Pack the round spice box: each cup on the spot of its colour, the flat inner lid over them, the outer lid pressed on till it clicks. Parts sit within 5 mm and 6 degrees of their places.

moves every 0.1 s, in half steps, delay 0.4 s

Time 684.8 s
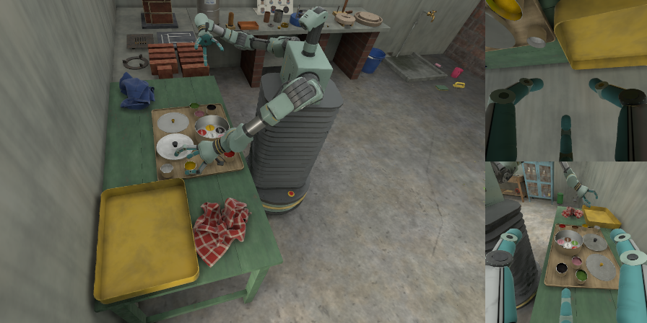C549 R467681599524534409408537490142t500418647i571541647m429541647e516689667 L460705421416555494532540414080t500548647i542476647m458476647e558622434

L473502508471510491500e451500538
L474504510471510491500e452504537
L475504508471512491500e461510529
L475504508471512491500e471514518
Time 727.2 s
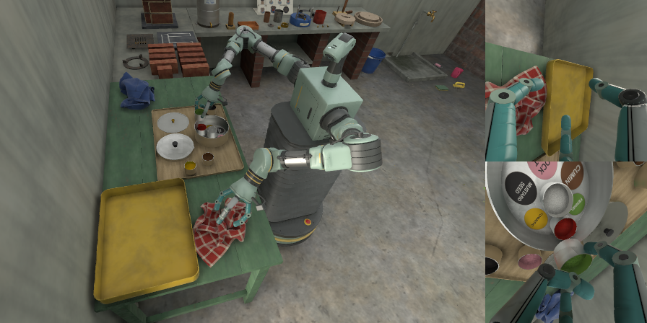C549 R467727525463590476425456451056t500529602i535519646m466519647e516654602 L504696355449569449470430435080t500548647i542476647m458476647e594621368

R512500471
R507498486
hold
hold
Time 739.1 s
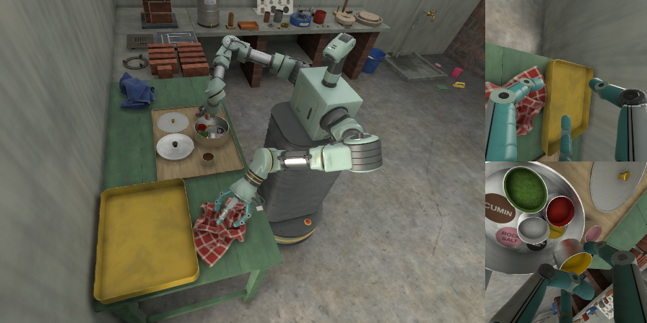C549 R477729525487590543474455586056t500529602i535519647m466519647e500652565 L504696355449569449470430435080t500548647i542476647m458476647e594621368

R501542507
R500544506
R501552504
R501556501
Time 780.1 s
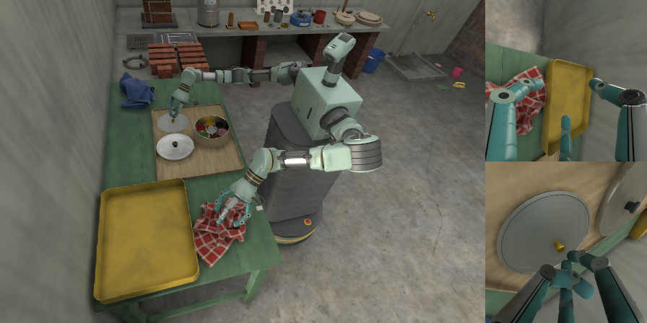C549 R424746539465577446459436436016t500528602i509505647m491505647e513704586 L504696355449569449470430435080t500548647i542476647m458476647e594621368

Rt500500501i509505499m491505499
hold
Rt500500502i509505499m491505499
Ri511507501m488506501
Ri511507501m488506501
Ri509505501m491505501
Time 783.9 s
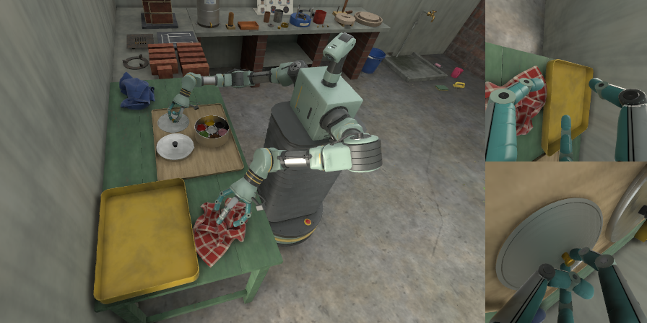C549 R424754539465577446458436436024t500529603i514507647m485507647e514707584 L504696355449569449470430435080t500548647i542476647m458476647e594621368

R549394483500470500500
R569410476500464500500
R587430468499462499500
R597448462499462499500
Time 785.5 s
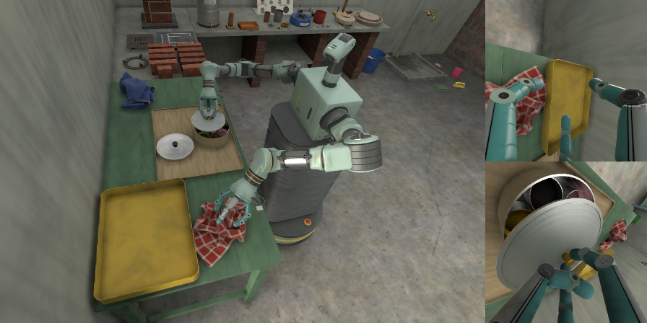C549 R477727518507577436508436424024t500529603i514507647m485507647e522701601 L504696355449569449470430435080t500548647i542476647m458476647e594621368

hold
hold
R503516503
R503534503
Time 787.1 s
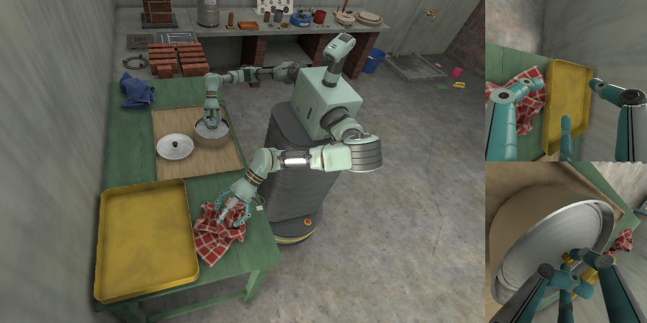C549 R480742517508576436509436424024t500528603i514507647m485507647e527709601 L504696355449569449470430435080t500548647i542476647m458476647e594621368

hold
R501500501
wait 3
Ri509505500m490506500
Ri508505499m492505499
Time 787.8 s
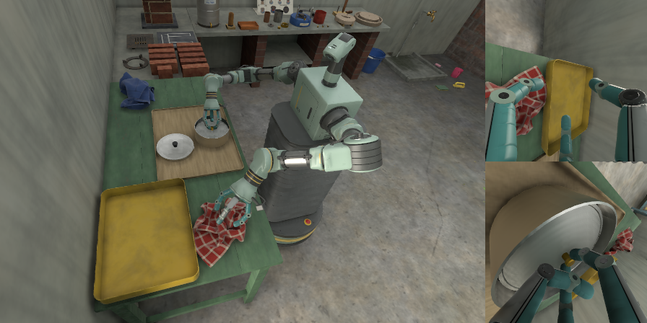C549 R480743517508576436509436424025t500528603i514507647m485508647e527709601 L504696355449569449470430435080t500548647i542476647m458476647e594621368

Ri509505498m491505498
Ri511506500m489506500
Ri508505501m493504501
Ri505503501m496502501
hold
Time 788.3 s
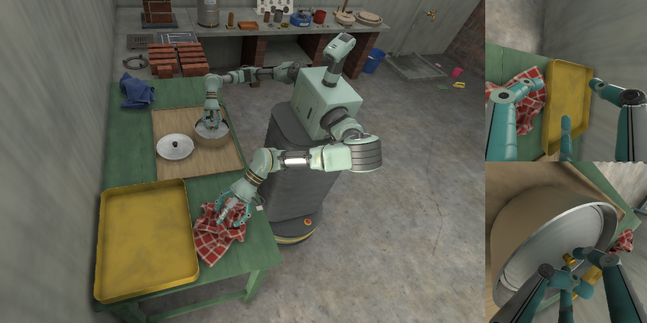C549 R480743517508577436509436424034t500529603i520511646m479512646e527709601 L504696355449569449470430435080t500548647i542476647m458476647e594621368

Rm501500500
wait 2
R497482497500498503500
R495468494501498507500
R488460489502496520500
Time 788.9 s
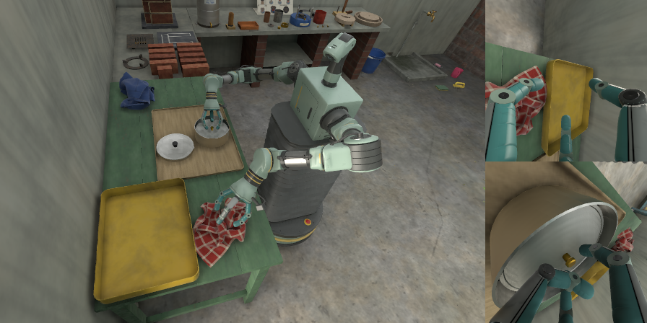C549 R480743517508577436509436424046t500529603i528516646m472516646e527709601 L504696355449569449470430435080t500548647i542476647m458476647e594621368

R484464485504492529500
R480470483505490536500
R478476482509488537500
R478482482512488538500
R476482479513488536500
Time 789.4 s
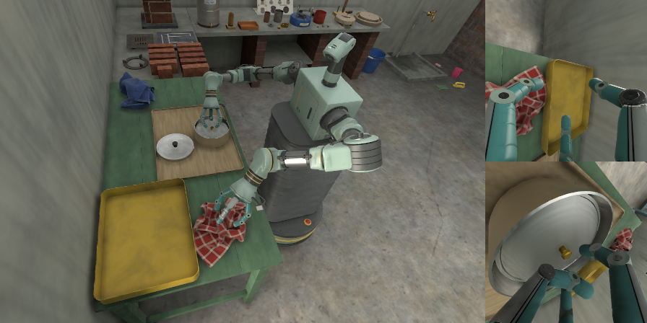C549 R479739516505577437513437424046t500528603i528516646m472516646e526707601 L504696355449569449470430435080t500548647i542476647m458476647e594621368

R476486479515488535500
R474486480518488535500
R474488480521486532500
R473490479522486531500
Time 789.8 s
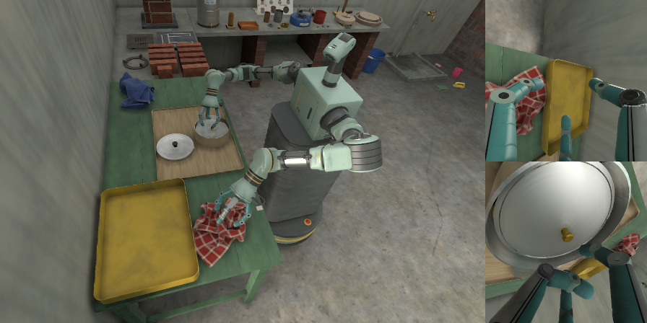C549 R474735513493580440530444423046t500529603i528516646m472516646e523705600 L504696355449569449470430435080t500548647i542476647m458476647e594621368

R472492477524484530500
R472492477527484527500
R472492477527484524500
R472494477528484523500
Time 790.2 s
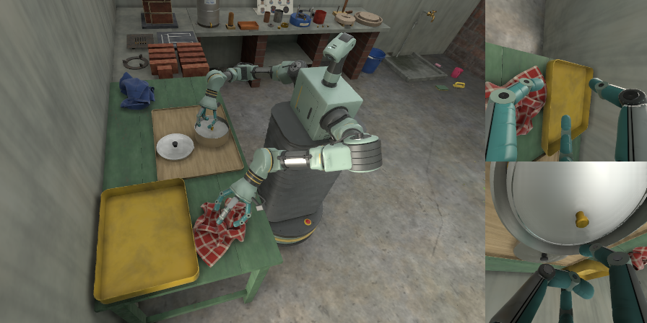C549 R468732509477583449550465421046t500529603i528516646m472516646e519703596 L504696355449569449470430435080t500548647i542476647m458476647e594621368

R470496476530482519500
R470496476532482518500
R469496474532482515500
R467498475533480513500
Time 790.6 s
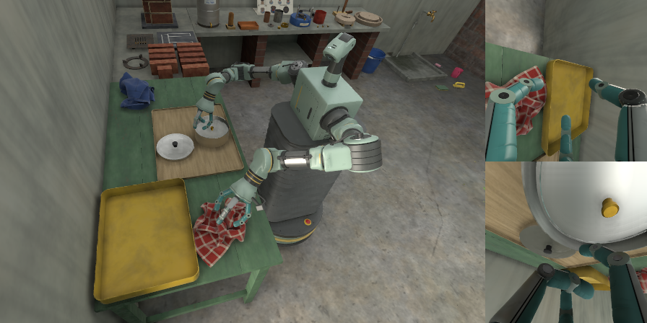C549 R462731505467585460562488423046t500529603i528516646m472516646e513698589 L504696355449569449470430435080t500548647i542476647m458476647e594621368

R467498475535480509500e466452437
R467498475535480506500e466444431
R466498474535478504500e470440430
R465500475533478501500e475444426
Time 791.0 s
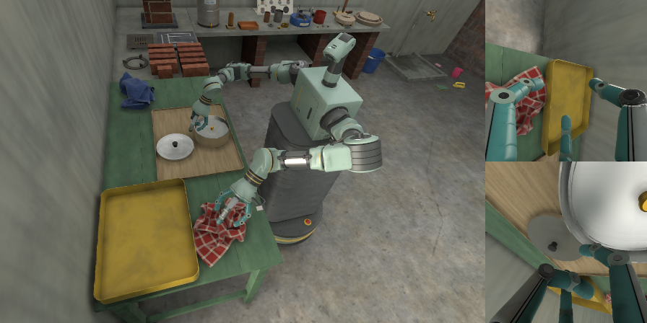C549 R456731500461588473571511431046t500529603i528516646m472516646e506693580 L504696355449569449470430435080t500548647i542476647m458476647e594621368

R463502477531476499500
R462504475531476496500
R463506474530476492500
R463510474529476490500
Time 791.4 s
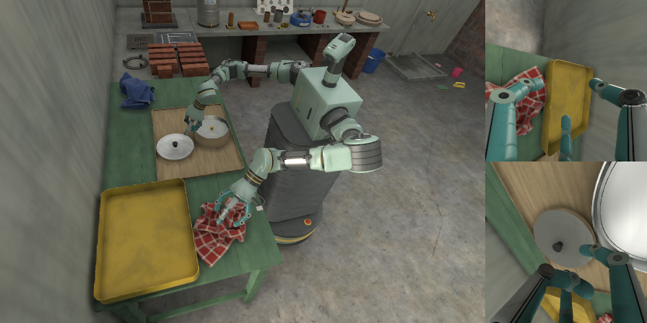C549 R449732496459591488579528446046t500528603i528516646m472516646e500683568 L504696355449569449470430435080t500548647i542476647m458476647e594621368

R465514475522480491500
R467520478513486494500
R477518486506492498500
R488516495
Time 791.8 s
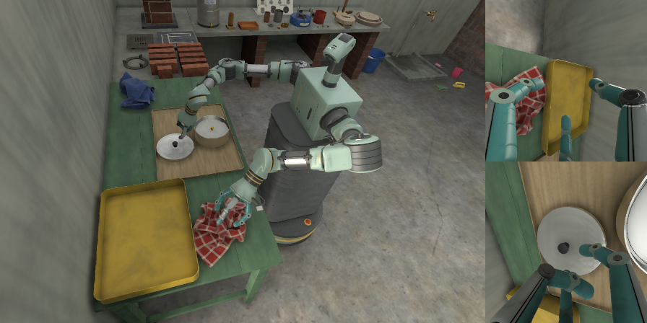C549 R441733491463593501587535466046t500529603i528516646m472516646e497675553 L504696355449569449470430435080t500548647i542476647m458476647e595621368

hold
R501502501
hold
hold
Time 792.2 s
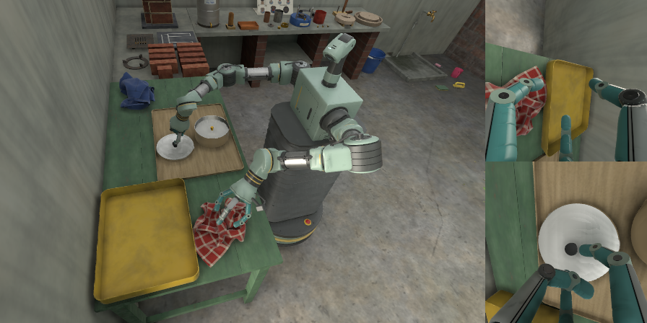C549 R435736487467594508592534478046t500528603i528516646m472516646e497675539 L504696355449569449470430435080t500548647i542476647m458476647e595621368

hold
hold
hold
R502496506
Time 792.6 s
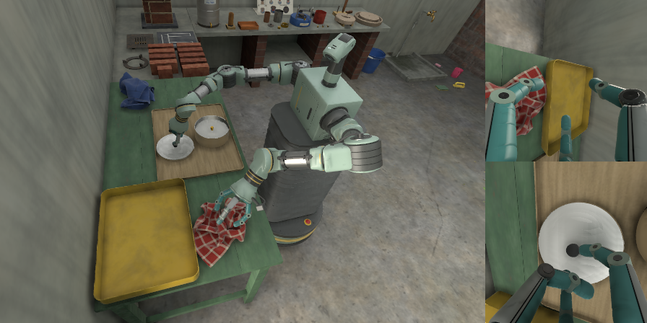C549 R434738486467594508592534480046t500529603i528516646m472516646e497676538 L504696355449569449470430435080t500548647i542476647m458476647e595621368

hold
hold
hold
hold
R503502503500502500500t500489518i494497501m506497501
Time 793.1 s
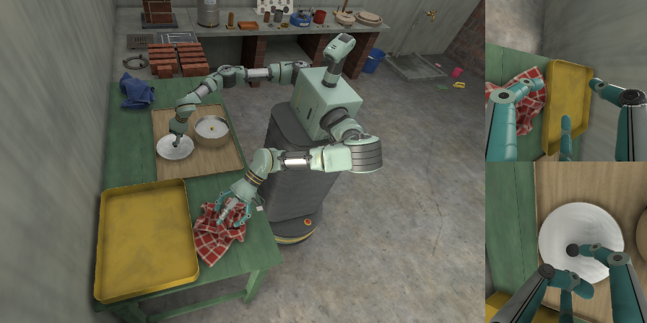C549 R434738486467594508592534480046t500529603i528516646m472516646e497676538 L504696355449569449470430435080t500548647i542476647m458476647e595621368

R504506504t500454540i498499500m502499500
R504510504500502500500t500445540
R504512504t500456524i501501500
R503522503t500479507
R503530503
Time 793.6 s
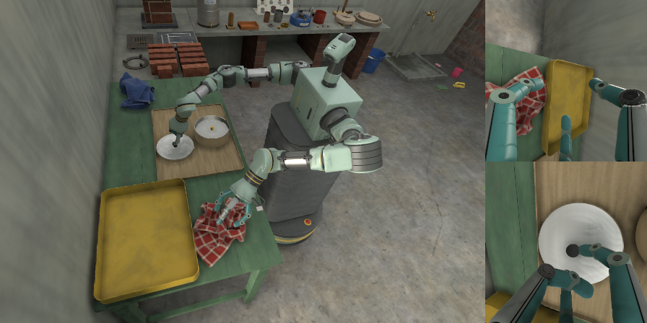C549 R434738486467594508592534479043t500527607i527515646m473515647e497676538 L504696355449569449470430435080t500548647i542476647m458476647e595621368

R501534501
R501532501t500498500
R503526503t500499500
R503518503
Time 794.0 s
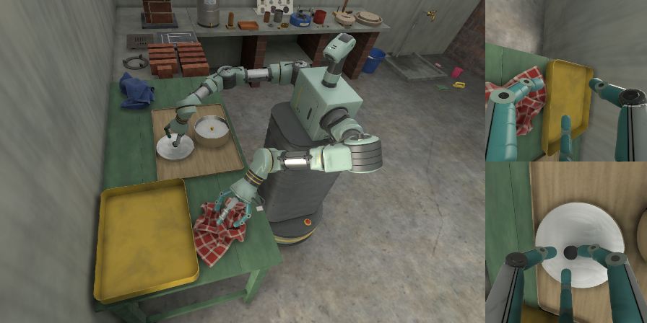C549 R435741487467594508591534478042t500473646i526515647m475515646e497678538 L504696355449569449470430435080t500548647i542476647m458476647e595621368

hold
hold
hold
Rt500504500i496498500m503498500
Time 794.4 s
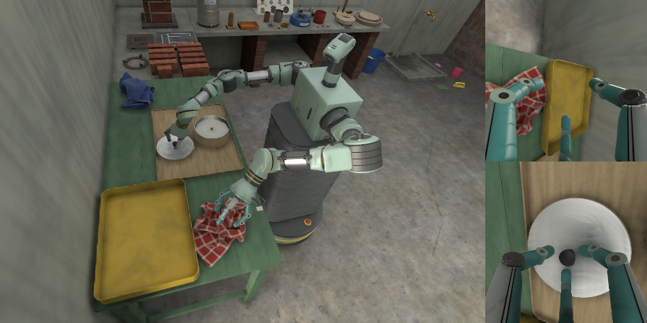C549 R434748487467594508592534478044t500470646i526515647m474515646e498682537 L504696355449569449470430435080t500548647i542476647m458476647e595621368

Rt500511500i489494500m510494500
Rt500511500i489494500
R503498503t500512500i489493500m510494500
Rt500501499i497498498m502499499
Rt500508495i489493492m511493493
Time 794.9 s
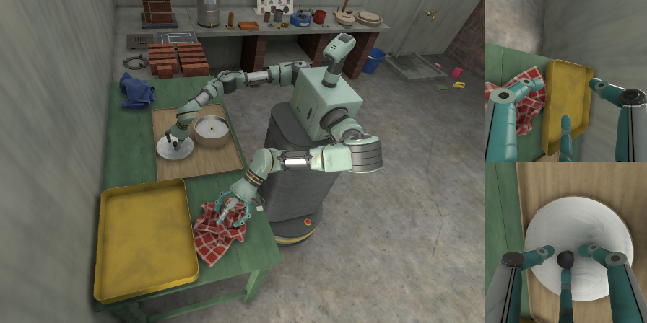C549 R435749487467594508591534478043t500470646i526515647m475515646e498683537 L504696355449569449470430435080t500548647i542476647m458476647e595621368

Rt500516490i479488485m521488485
Rt500519490i476486484m524486484
R501492501i480488487m520488487
R501476501
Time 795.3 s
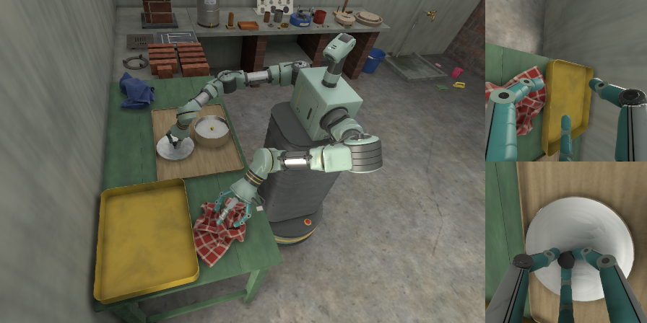C549 R435749487467594508591534478024t500480648i517510648m482510648e498683537 L504696355449569449470430435080t500548647i542476647m458476647e595621368

R503454503
R503420503
R504390504
R507372505
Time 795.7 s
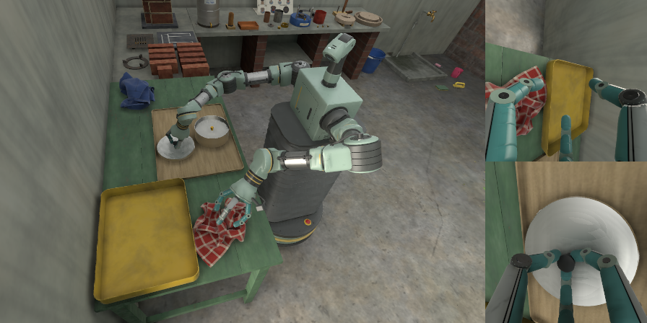C549 R435750487467594508592534478017t500483645i514508644m486508644e498683537 L504696355449569449470430435080t500548647i542476647m458476647e595621368

R516372510
R540386524
R563404541
R587438556
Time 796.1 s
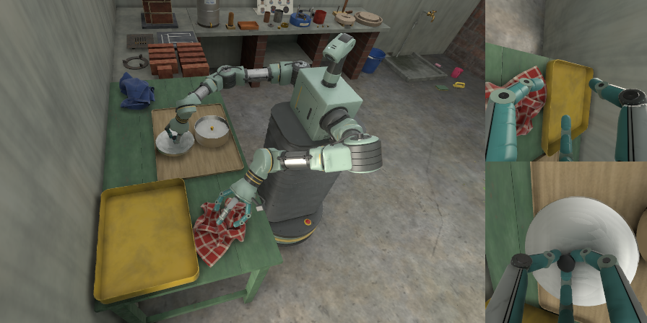C549 R434737487467594508591534478017t500483645i514508644m486508644e497675539 L504696355449569449470430435080t500548647i542476647m458476647e595621368

R600472564
R608504567
R608522567
R606534566
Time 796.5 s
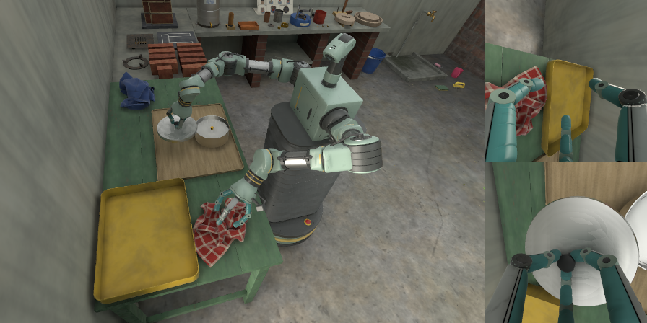C549 R441715490466594508591535479017t500483645i514508644m486508644e497661547 L504696355449569449470430435080t500548647i542476647m458476647e595621368

R604540563
R590538556
R572530545499500499500t500516491i481487488
R549520531
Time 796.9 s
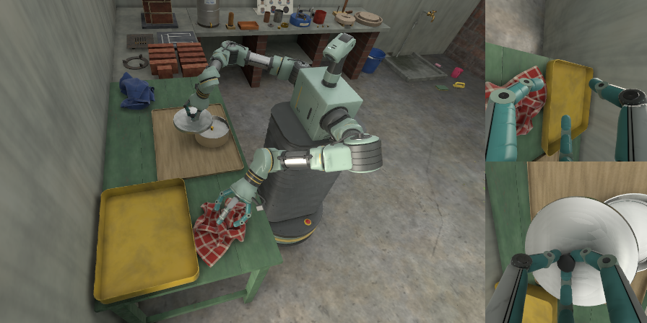C549 R460713502466594508591535479017t500483645i514508644m486508644e499658565 L504696355449569449470430435080t500548647i542476647m458476647e595621368

R530510516
R515502508
Rm518487487
hold
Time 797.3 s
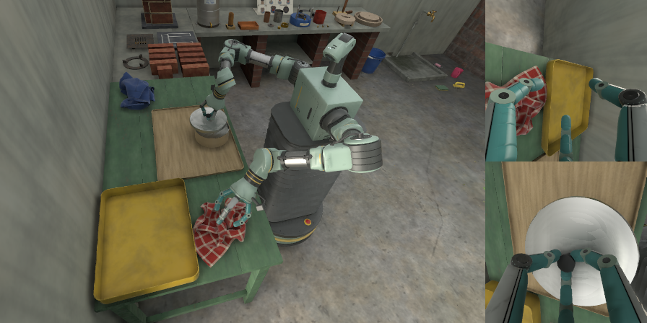C549 R477721513466594508591535478017t500483645i514508644m486508644e502662578 L504696355449569449470430435080t500548647i542476647m458476647e594621368

hold
R496520501503500500500
R493542501
R496550501
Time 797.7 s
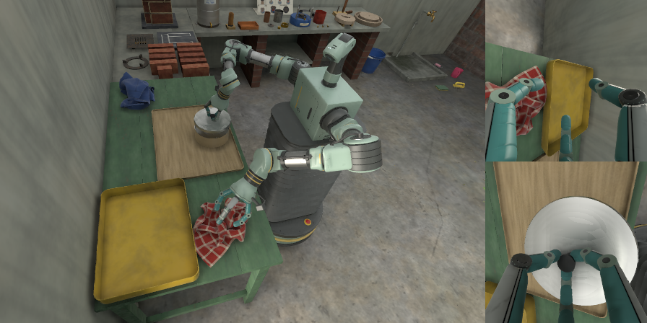C549 R481722515466594507591534478017t500483644i514508644m486509644e503663581 L504696355449569449470430435080t500548647i542476647m458476647e594621368

R499536501
R501526501
R501520501
R504518502
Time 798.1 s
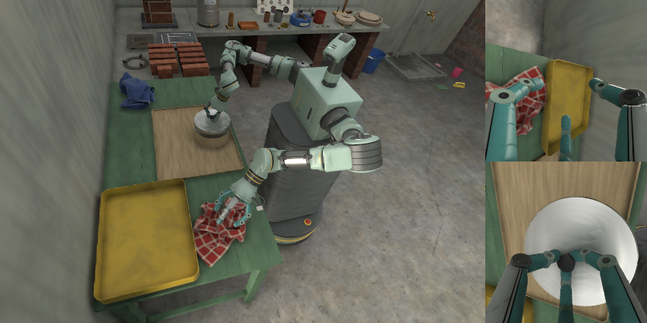C549 R480726515467594509591534479017t500483644i514508644m486508644e503665580 L504696355449569449470430435080t500548647i542476647m458476647e594621368

R501514501
R501510501
R501506501
hold
